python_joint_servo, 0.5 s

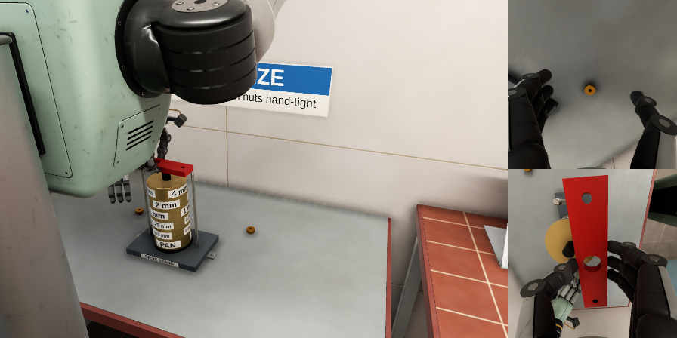R joints 108 2 -103 121 -69 9 29, 328 50 295, -2 2 -100, -100 0 2, 36, tips 0 -27 144, 23 27 146, 0 26 146, -23 26 146. L joints 89 47 -124 104 -57 -9 -1, 461 286 104, -1 1 -100, 83 56 0, 109, tips 0 64 145, 23 -62 147, 0 -63 146, -23 -63 147. Torso joints 861. Base. Camera -329 -433 650, 85 29 -43, 33 -94 1
right.servo_j([1.884, 0.032, -1.805, 2.115, -1.196, 0.155, 0.506])
right.gripper.move(0.036)
right.move_thumb(0.000, -0.027, 0.144)
right.move_index(0.023, 0.027, 0.146)
right.move_middle(0.000, 0.026, 0.146)
right.move_ring(-0.023, 0.026, 0.146)
left.servo_j([1.555, 0.819, -2.163, 1.810, -0.997, -0.151, -0.021])
left.gripper.move(0.109)
left.move_thumb(0.000, 0.064, 0.145)
left.move_index(0.023, -0.062, 0.147)
left.move_middle(0.000, -0.063, 0.146)
left.move_ring(-0.023, -0.063, 0.147)
torso.move(0.861)
base.move(0.000, 0.000, 0.000)

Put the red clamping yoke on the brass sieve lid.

right.servo_j([1.876, 0.040, -1.845, 2.006, -1.198, 0.181, 0.384])
right.gripper.move(0.021)
right.move_thumb(0.000, -0.004, 0.135)
right.move_index(0.023, 0.013, 0.143)
right.move_middle(0.000, 0.012, 0.142)
right.move_ring(-0.023, 0.013, 0.142)
left.move_thumb(0.000, 0.065, 0.145)
left.move_index(0.023, -0.063, 0.147)
